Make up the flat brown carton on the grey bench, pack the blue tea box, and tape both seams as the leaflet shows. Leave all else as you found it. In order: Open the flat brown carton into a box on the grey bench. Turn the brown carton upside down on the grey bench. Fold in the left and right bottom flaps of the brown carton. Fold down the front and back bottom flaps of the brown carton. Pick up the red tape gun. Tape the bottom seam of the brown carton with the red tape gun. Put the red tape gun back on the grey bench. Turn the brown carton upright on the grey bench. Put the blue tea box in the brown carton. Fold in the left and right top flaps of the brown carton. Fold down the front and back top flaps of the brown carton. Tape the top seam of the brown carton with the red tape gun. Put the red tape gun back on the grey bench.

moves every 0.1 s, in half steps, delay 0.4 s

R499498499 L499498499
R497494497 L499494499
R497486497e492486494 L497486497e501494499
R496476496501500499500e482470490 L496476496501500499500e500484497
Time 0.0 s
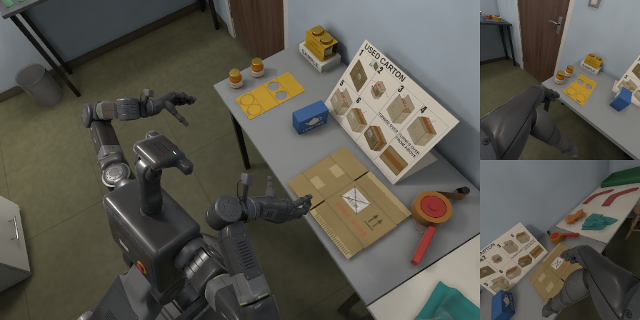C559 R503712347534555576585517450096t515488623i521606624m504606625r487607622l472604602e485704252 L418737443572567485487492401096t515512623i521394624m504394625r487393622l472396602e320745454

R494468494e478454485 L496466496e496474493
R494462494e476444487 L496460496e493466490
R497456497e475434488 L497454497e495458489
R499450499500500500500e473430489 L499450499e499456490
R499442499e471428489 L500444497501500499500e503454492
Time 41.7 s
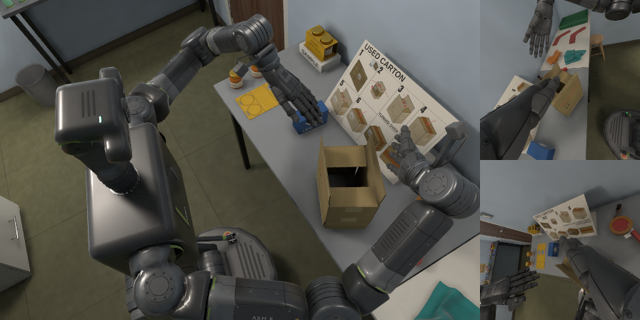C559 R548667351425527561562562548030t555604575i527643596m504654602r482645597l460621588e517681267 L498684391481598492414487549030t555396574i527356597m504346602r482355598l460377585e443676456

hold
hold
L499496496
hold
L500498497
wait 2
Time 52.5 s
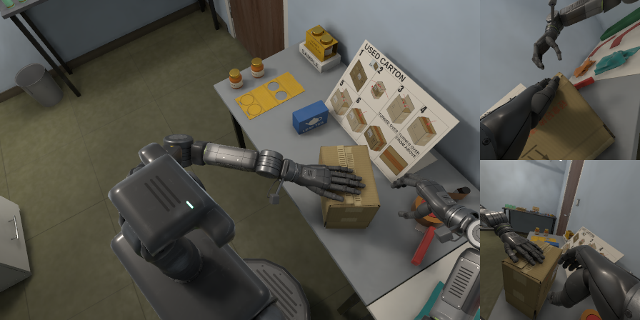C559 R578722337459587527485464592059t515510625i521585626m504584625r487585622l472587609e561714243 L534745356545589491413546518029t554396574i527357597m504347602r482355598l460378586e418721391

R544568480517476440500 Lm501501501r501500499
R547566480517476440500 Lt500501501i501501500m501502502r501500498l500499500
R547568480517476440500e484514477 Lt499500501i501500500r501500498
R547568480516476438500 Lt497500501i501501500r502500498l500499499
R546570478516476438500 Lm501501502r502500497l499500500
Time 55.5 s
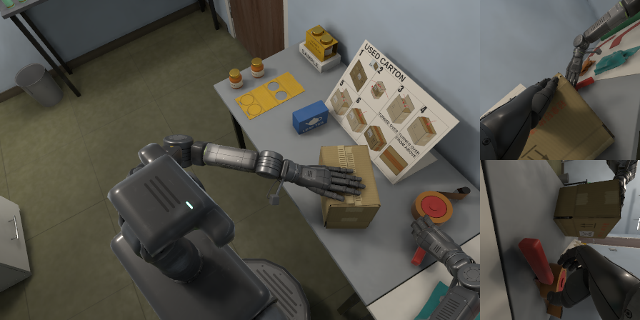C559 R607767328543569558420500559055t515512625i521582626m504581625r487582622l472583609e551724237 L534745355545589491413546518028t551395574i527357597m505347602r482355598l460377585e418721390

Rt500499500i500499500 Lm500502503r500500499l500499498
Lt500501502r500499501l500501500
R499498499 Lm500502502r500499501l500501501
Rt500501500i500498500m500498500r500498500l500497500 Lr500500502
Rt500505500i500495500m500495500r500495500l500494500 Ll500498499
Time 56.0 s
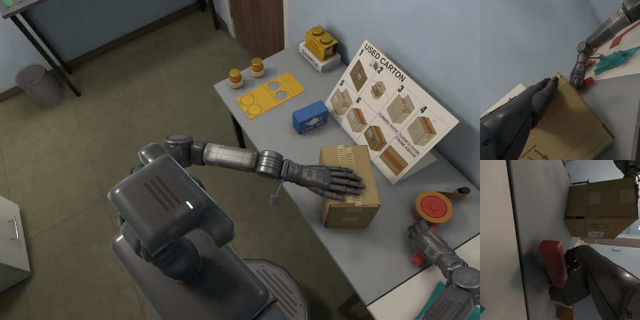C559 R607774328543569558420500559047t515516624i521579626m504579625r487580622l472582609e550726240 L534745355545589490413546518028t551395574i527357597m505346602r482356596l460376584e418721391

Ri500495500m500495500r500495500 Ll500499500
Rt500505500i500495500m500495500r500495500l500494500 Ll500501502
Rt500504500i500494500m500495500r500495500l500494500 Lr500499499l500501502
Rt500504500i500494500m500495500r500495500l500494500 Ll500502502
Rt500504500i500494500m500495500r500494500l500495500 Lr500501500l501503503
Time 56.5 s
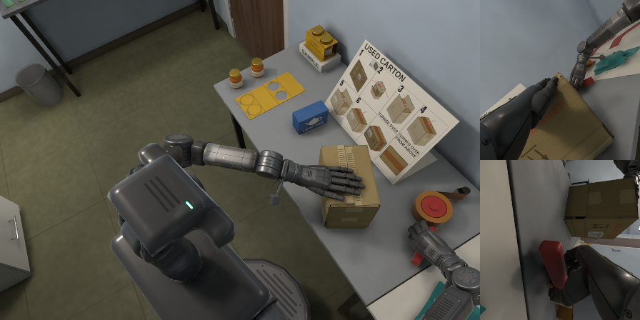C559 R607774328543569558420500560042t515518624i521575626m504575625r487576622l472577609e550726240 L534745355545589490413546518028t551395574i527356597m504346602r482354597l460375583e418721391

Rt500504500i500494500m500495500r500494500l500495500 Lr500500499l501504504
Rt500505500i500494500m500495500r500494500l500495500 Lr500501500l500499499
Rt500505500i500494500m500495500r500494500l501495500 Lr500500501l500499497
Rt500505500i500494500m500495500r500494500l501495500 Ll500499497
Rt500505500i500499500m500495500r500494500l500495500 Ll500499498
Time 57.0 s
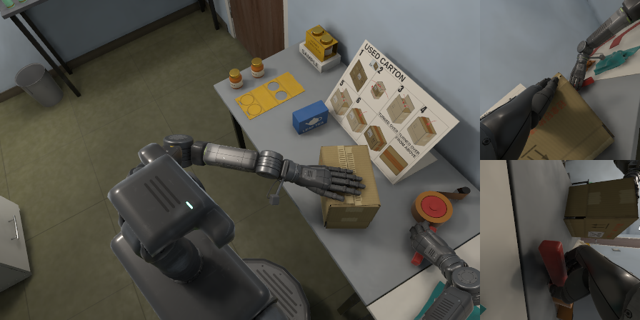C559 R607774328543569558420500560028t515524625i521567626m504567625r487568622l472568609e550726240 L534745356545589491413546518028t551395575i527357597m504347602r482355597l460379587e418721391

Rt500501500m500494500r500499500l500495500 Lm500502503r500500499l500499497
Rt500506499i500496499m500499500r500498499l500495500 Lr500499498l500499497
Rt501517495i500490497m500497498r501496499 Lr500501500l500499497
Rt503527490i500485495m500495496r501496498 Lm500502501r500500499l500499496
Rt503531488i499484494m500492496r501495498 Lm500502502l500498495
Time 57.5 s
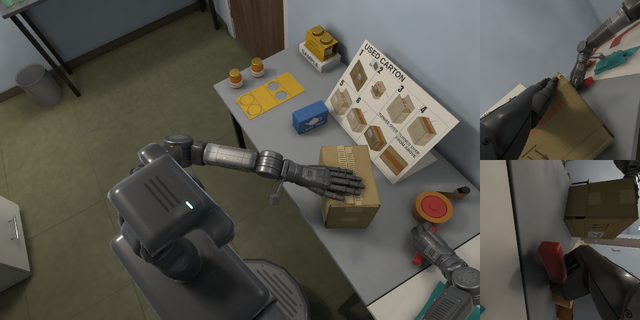C559 R607774328543569558420500559020t515527625i521562626m504561626r487561622l472560609e550726240 L534745356545589491413546518028t551395575i527357597m504346602r482355597l460378586e418721391

Ri499483494l500499500 Lm500501501
Lm500502502r500499498l500500501
Ll500499501
R500496500m501491497 Lt500500501r500499498l500500502
R500480500503500497500 Lr500499497l500501502
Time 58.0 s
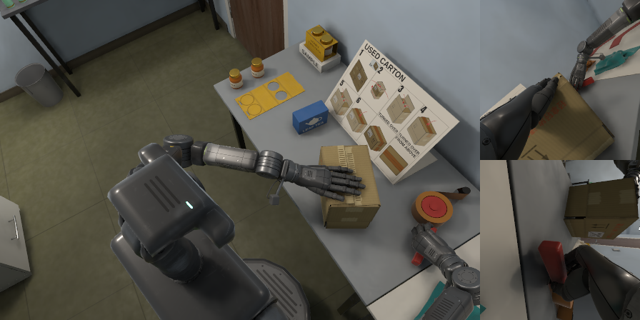C559 R607774328543570558420500559016t515530624i521561626m504561625r488561622l472557609e550726240 L534745355545589491413546518028t551395575i527357597m504347602r482355598l460376582e418721391

R500456500504500496500 Lr500499497l500502502
R500440500506500494500 Lt500501501r500499496l499500500
R499432499507500496500 Lr500498495l500500499
R496430498510500493500 Lt501502501r500497495
R499422499513500490500t504528489i498482493m500489494r500497499 Lt502502501r500500501l500501501
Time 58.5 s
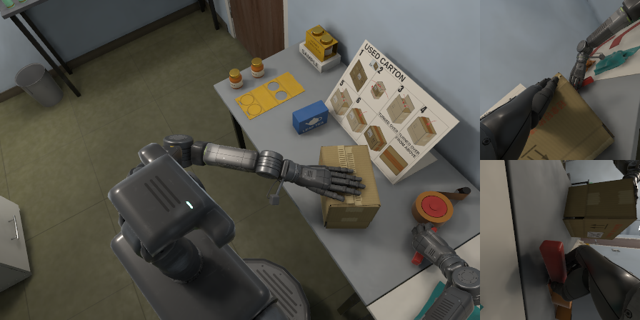C559 R607771328543568559419500559016t515530624i522560626m505562626r488562622l472556609e550726238 L534745355545589491413546518028t551395574i527357597m504347602r482355598l460377585e418721390

R497414500516500488500
R499406499520500486500e501490469 Lr500503504
R496404498520500486500 Lt502501502l500501501
R497400500520500486500 Lt502502502r500501501
R481388515514498506500 Lt500501502i500501502m499503503
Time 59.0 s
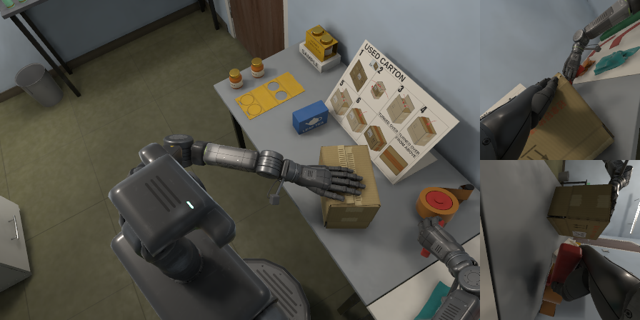C559 R608752327548560564420501559016t515530624i522560626m504562626r488559621l472556609e551724231 L534745355545589490413546518028t551395574i527356597m505347602r482353595l460376584e418721391

R465374533508498531500 Lt499501502l500501501
R456360547503498547500 Lt500501502
R455360548502496551500 Lm500503504
R455362548502496551500 Lt500501502i500502502
R455362548502496551500 Lr501501501
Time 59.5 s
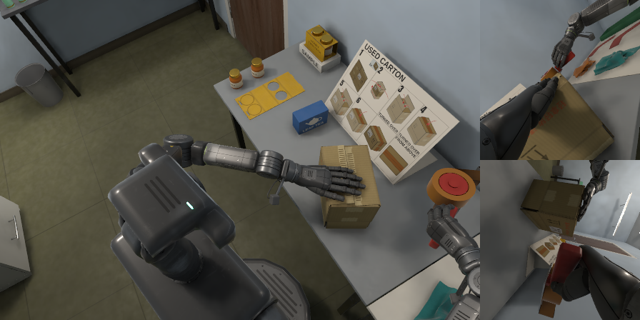C559 R605729329548552571419495559016t516530624i522560626m504562626r488559621l472556609e552721227 L534745355545589491413546518029t551395574i527356596m504347602r482355597l460377585e418721391

R455360548500496552500
R455364548502496551500e534446564
R452376554502498551500 Li500501500
R450394561500498550500 Lt500500501r500501501
R446420574489506546500 Ll500499500
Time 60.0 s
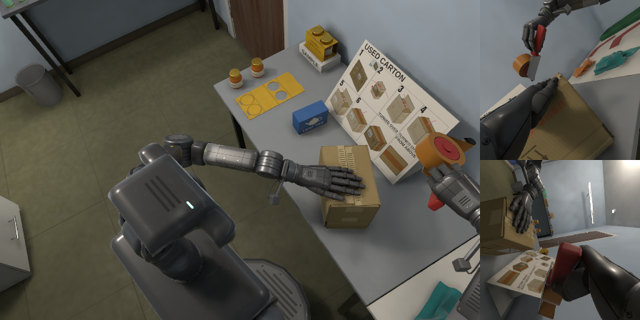C559 R592692342515570570430457557016t516530624i522560626m504562626r488558621l472556609e566706244 L534745355545589491413546518028t551395575i527357597m504347602r482355597l460378585e418721391

R440444588474512539500 Li501501499r500501502
R435470603464518534500 Lt499500500i501501499m501503503
R434488610461518532500 Lt501501500i501500498r500500501l500500499
R432500614460520533500t499528489i498480492r500499500 Li501499497m501502502l500499498
R432502614461518532500 Li501500498r500500499l500500499
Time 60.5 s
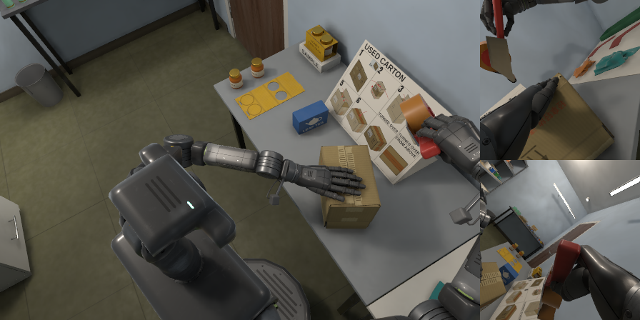C559 R578669359486577562454439565016t518530624i522561626m504561625r488557621l472556609e570694262 L534745355545589491413546518028t551395575i526357597m504347602r482355597l460377585e418721391

R432504614461518532500 Li500499497l500500501
R434506613461518532500 Lt500500501i500498495
R442504602464518529500 Li500498495
R450504587468516525500t497527489m500492496r500499500e436432586 Li500497493r499500499l500500499
R457504574474514522500e435424573 Li500497493l500499498
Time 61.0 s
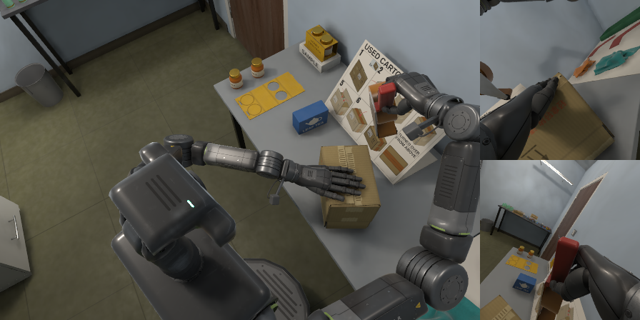C559 R560669387469589534481459589016t518530624i519562626m504560625r488556620l472556609e564679287 L534745356545589491413546518029t551395574i527356597m505347602r483355598l460376584e418721391

R472502549483508514500e449442548 Li500498496r499500499l500500499e501494501
R491498520494504506500 Lt500501501i500501503l500500501
R503500500 Lm500503503r499500498
Li499504506r499500498
Lt499500501r499500498l500500499
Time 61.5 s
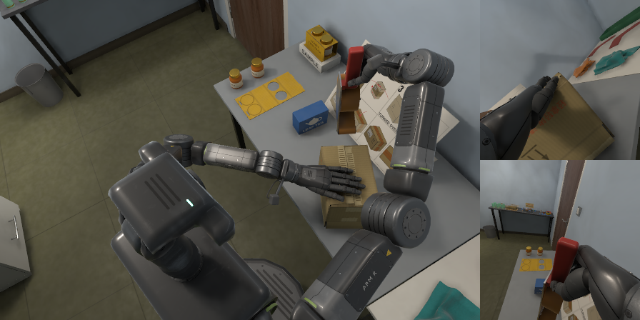C559 R546670408453587515499483598016t517530624i519562626m503560625r487557621l472556609e548661308 L534745356545589491413546519030t551394574i527353590m505347602r482355598l460376584e418721390

R502496496501500499500t497527490r501498499 Lt498500501r499500497l500499499
R499498496 Li500501501m500503504r499499496l500500499
R500526489e522524482 Lr500498495l500501501
R502562479503498500500e538556467 Lt498501502m500503504r500499498
R504588472e541576459 Li500502502r501502503
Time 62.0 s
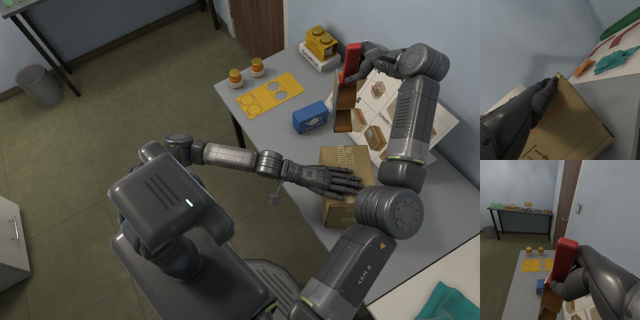C559 R546671408453587515499483599016t517530624i519561626m503560625r487557621l472556609e547660309 L534746356545589491413546519028t551394574i527356596m504347601r482354597l460376584e418721391

R504588472504498502500e532578458 Lt498501503r501504506
R501566469497498503500 Li500502502r501502504l500501502
R500540462487498501500
R498512458479498501500t497528489i501480492m501492497 Li500502502m500503503
R497504456473500501500 Lr500500501
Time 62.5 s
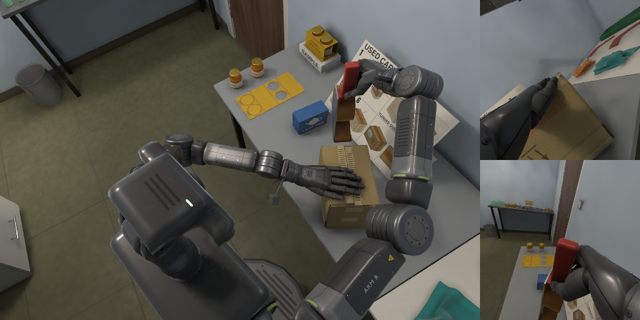C559 R547686404453587515498482598016t516530624i519561626m503560625r488557621l472556609e555674301 L534745355545589491413546519028t550394574i527356596m504346602r482355596l460377584e418721391

R499498467480500500500i501483493m501493497r500497499 Li500502503l501501501
R499498482
Rt506528490i500485494m501489496r501492497 Lm500503504r500503503l501501501
Lr500504504l500500499
Rt508528490 Lr500503502l500500499
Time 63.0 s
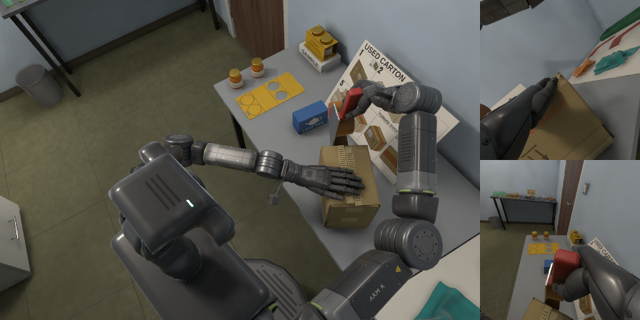C559 R546692395452588503498496600016t509529624i521558625m504563626r487563622l472556609e558676297 L534745355545589491413546519028t550394574i527356596m504346602r482354597l460377585e418721391

R499492493493500501500 Lt499500501i500501501m500503503r500500499l500500498
R496480490 Lm500504504l500499498
R493466490 Lm500504503r500500501l500499498
R495456486t508529490m500490497 Lt500501501m500503502r500500501l500499497
R498452483500498500500 Li500502502l499498496
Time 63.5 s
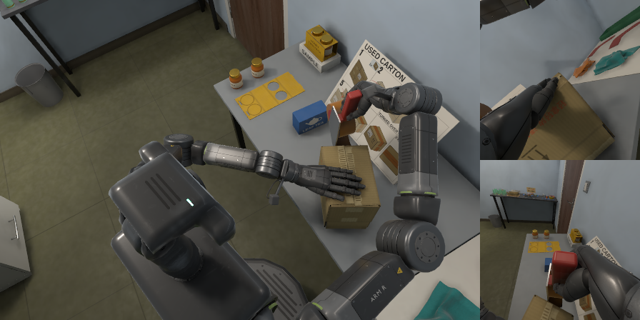C559 R546692395452588502498496600016t511529624i523558626m505563625r487563622l472556609e559676296 L534745356545589491413546519028t550395575i527357597m504347603r482356598l460378587e418721391

R499454479503500500500 Lm500504504r500500499l499497495
R498460472506500500500t509529489i497485494m499490496 Lt501501501r500501500l499497494
R498470460511500500500 Lr499500500l499497493
R500484450517500500500t510529489 Lr500501501l499497494
R500492445520500500500e531534434 Lt500501501r500500501
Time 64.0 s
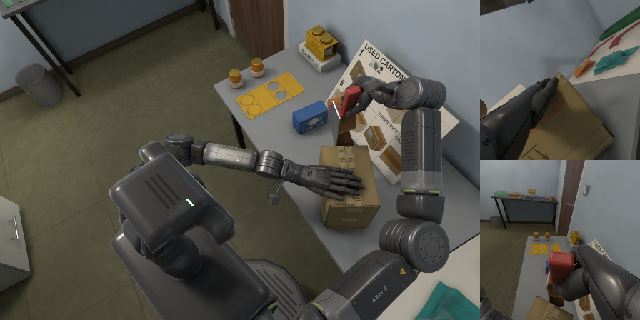C559 R545684392452588504498494600016t511529625i523558626m505563626r488563622l472556609e560673295 L534745355545589491413546519028t550395575i527357597m505347602r483355597l460377586e418721391

R500496445521500502500 Lm499504505l500501502
R500498445521500502500t509530488m500492498r501495498
R497500445521500502500 Li499501502
R497500445518498499500 Lm499503504r500500499l501502503
R498500446514498500500 Lr500500499
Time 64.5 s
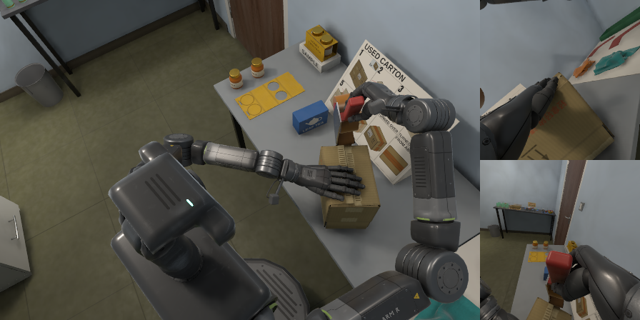C559 R545680382453586520498476597017t514528625i520559626m504561624r487560621l472556609e567681280 L534745355545589490413546519028t551395574i527357597m505347602r482354597l459374580e418721391

R500500445508500500500 Lt501501502i499504504r500501500l500501502
R500502445506500500500m501494498r500498499 Li499505505m499503503r500501501
R498504446504500499500 Lt500501502i499504503m499502503
R497504453503500500500t504530488i500483493m500495499 L497502503i499501500
R498502472 L497478503i500501501
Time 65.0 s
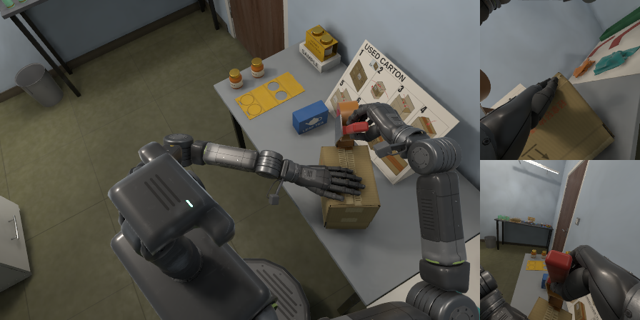C559 R545680369452581534498460592016t516528625i520559626m504560624r488558620l472556609e570691264 L534746355545589491413546518029t550395574i527356597m504346602r482355596l460377585e418721391

L497456503m500502502
R499498501497498500500 L496440504t502500499m500499499
L483446505503500509500t504500499i501499499m501498498
L466454508505500520500t504500499m501497496
R497500497 L450466512506502530500t504500499m501498497
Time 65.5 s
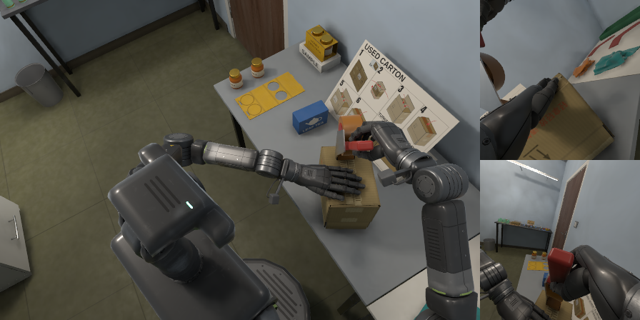C559 R545681360452580537498457590016t516528625i522559626m504560625r488558619l472556609e571694255 L534741356544590491412545518028t550396576i526358598m504348605r482355597l460377585e419719392

L443472513508502534500
L443478513508502534500m500500499
L449488510506502536500t497499500m500501501
L453500509508500534500
L457510507509500533500t501500500
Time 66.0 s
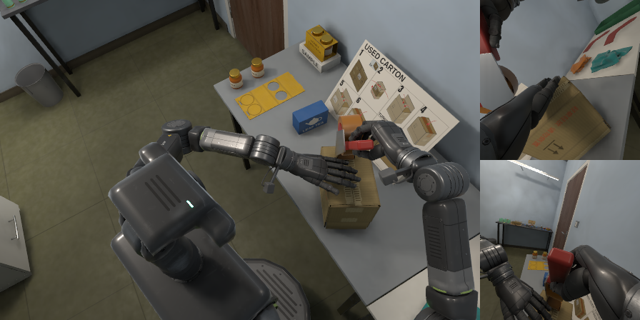C559 R545681360452580536497457590016t516528625i522559626m504560625r488558619l472556609e571694255 L524732358527596495406527521030t556396574i527357597m505346601r482355597l460377585e420709399

L464516506506500524500t502501500
L472526502502500514500
L480530500t498500500
Rt503530489m501494498 Lt499499500
L493514498t501500500m500503504
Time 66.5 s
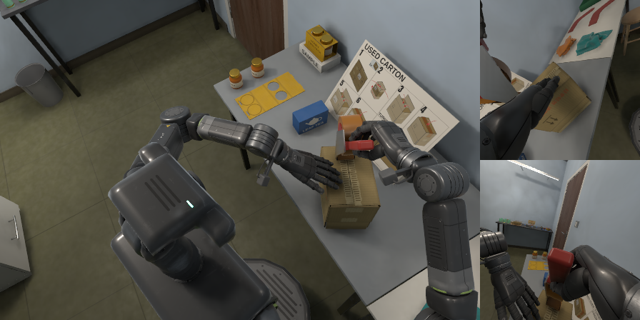C559 R545681360452580536497457590016t516528625i523559626m504560625r488558619l472556609e571694255 L512732361499600501402499522029t556396574i527357597m505347602r482355597l460377585e422702403

Lt501500500i500502502
Lm501505506
R499498499 Lt501501500i500503503
R499498482t503530488i497483493r500499500 Li500502503m501506508r501502503
R501498458 Lt499500500i500502503m501506508
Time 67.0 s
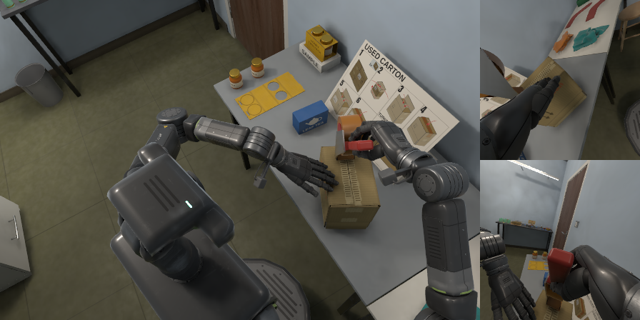C559 R545681360452580536497457590017t516528625i523559625m505561625r488558620l472556609e571694255 L510735361500600501402500521033t556396574i527355595m504342595r482353595l460377585e419703402

R503500439 Lt499500500m501507509r501503504
R500500431 Li500503504m501510511r500504504
R499500426500500500500 Li500504504m501510512
R496500426500500500500e495494419 L496508498m501510512r500503504
R496502426500500500500 Lm501510511
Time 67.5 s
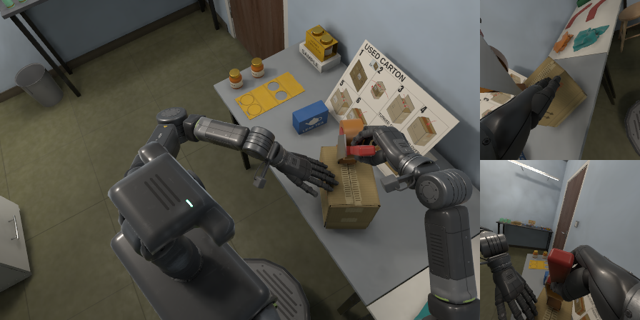C559 R545681354452580537498457590017t515528625i520559625m505561625r487559620l472556609e571694248 L510735361500600501402500522033t556396574i527355595m504342596r482354596l460377585e418703402

R497500428500500500500 Li500502503m501511512r501503503
R497502428500500500500 Li499503503r501503504
R496502429500500500500 Li499502502m501512513
R496502438503498500500 Lm501512513r500502502
R496502449504498499500 Lm501513513r500501501
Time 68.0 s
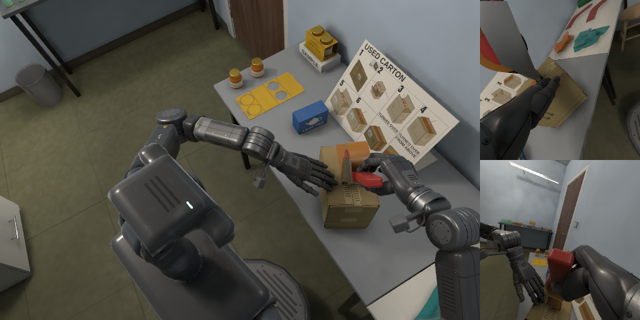C559 R545681335453579539498455589017t515528625i520559625m504561625r487559620l472556609e569694228 L510735361501600501402501521031t555396574i527357597m504344599r482356598l460377585e418703402

R498504460506500500500 Li500501502m501512512
R498506466507500502500 Li500500501r501500499
R498508469514498500500 Li500499500m501512512r501499498
R499510470524498499500 Li500500501r501499498
R499512470530500499500 Li500502502r500499497
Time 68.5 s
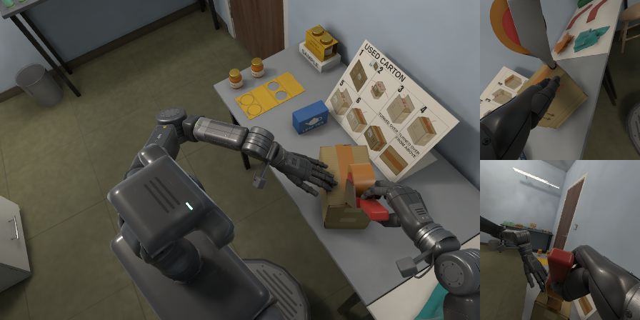C559 R545682320453578542498451587016t515528625i520559625m504561625r487558620l472556609e563691210 L510735361501600501402501521029t555396574i526358599m504346601r482357601l460377585e418703403

R501508472535500499500 Li500503503m501513512r500499496
R501508472540500498500t497527490i501478492r500500501e441572476 Li500501501
R501512472540500498500e434594491 Li500500499r500499496
R501522460538496497500e421608504 Li500499498r500499499
R501534452538492494500t496527490i501478491r500499500e411610513 Li500499498m502513513r500498500
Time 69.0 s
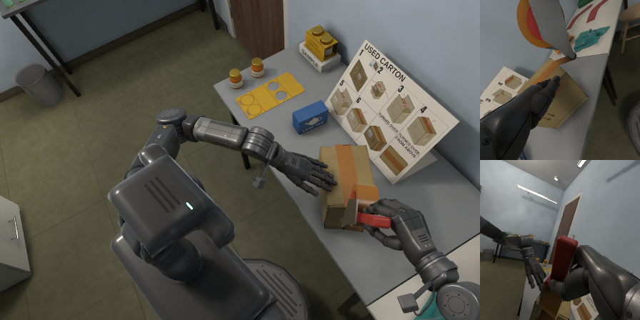C559 R545684312453567557497434575015t520531624i519562626m505559625r488558620l472556609e553694197 L510735361502600501402501521029t555396574i526359600m504346601r482357600l460377585e418703403

R500546445538492491500e406602520 Li501498497r500499501
R497548445538490491500t495528489e416584525 Li500498499
R498552449538488491500e429570529
R502554456537488490500e445554535 Lm502514514
R508560465536486491500e462546542 Li500500499
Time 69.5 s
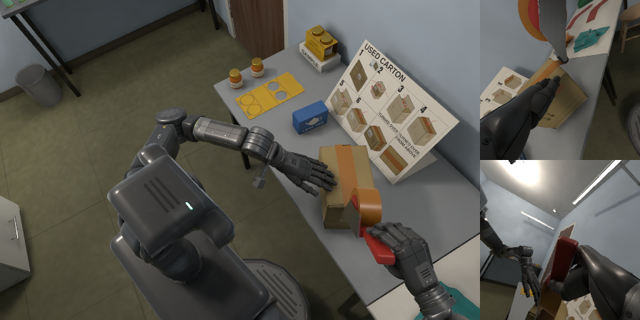C559 R546691302453546575493413549016t519530624i522561627m505560625r488557620l472556609e533719197 L510735361501600501402501521030t555396574i527357597m504346601r482355597l460377585e418703402

R512564472534484492500e480538546 Lm502515514
R512568478531484492500e493534548
R512568480531486492500e500528547 Li500499498m502515514
R507546487523488495500
R503518497
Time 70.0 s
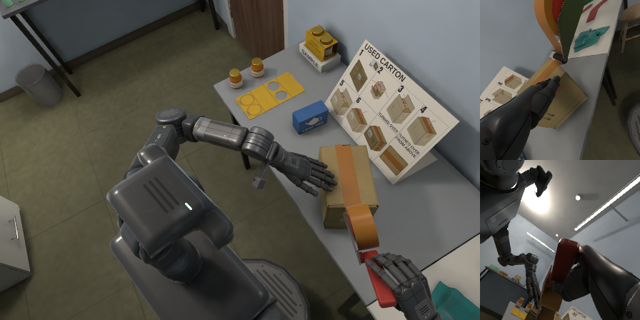C559 R547705291448525582483403519016t517530624i523561626m505561626r488557620l472556609e519733205 L510735361501600501402501521030t555396574i526357598m504346601r482355597l460377585e418703402

hold
hold
R499496501501500499500
Li501498496m502515514
R501498504503500500500
